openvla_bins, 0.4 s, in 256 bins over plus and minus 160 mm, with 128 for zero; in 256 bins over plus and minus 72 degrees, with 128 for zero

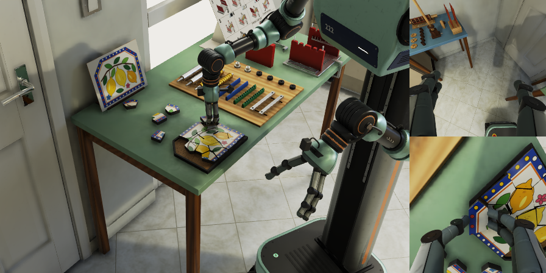R 18 -70 1816, -1 78 63, 19 62 -76, 29, tips 0 -22 145, 12 24 146, -12 24 146. L 193 132 1167, -64 75 17, -41 -52 75, 126, tips 0 75 145, 12 -74 147, -12 -74 147. Base. Camera 1130, 2 -78 -63

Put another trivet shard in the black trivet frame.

128 133 129 128 128 128 30 128 128 128 128 128 128 128 128 128 128 128 128 128 128 128 255 128 128 128 128 128 128 128 128 128 128 128 128
